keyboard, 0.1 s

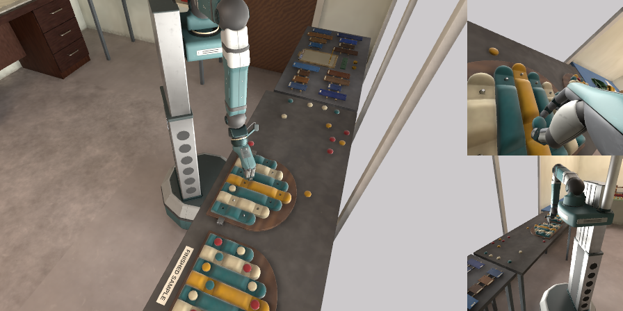R 75 924 731, 0 100 0, 33 0 -94, 12, tips 15 28 124, 16 67 126, 7 44 71. Base. Camera 997, 2 74 67, 100 -2 0

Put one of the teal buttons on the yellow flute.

> a2 f3 s2 x12
